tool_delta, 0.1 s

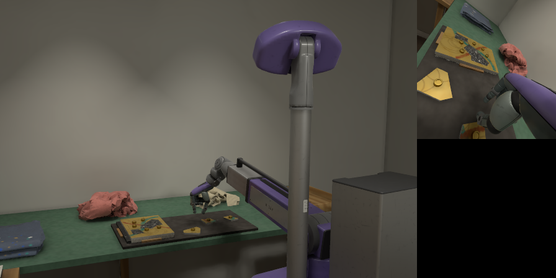R -42 529 1766, 1 100 0, -99 1 17, 7, tips 15 29 122, 15 66 123, 6 36 86, -8 31 78, -18 32 70. Base. Camera 601, 0 12 99, 100 0 0

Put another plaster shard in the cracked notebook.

R481470505500500496499t500500500i500500500m500500500r500499500l500500500 B500500500
